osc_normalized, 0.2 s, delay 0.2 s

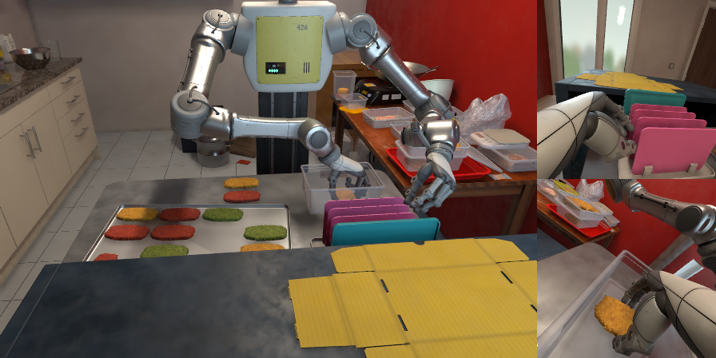R 459 150 19, 0 2 -100, -3 100 2, 56, tips 12 11 134, 26 83 136, 7 83 135, -11 45 62. L 665 254 118, 28 -68 -68, -96 -21 -19, 15, tips 16 -35 134, 26 -66 135, 6 -66 136, -11 -43 71. Base. Camera 1420 -132 614, -87 4 -48, 5 100 -1

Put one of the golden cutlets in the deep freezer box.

[0.001, 0.002, 0.012, 0.028, 0.001, 0.014, -0.09, -0.006, -0.050, 0.000, 0.002, 0.023, 0.002, 0.000, 0.026, 0.006, 0.000, -0.011, 0.000, 0.000, 0.000, 0.000, 0.000, 0.000, 0.000, 0.72, 0.000, 0.000, 0.000, 0.000, 0.000, 0.000, 0.000, 0.000, 0.000, 0.000, 0.000, 0.000, 0.000, 0.000, 0.000]
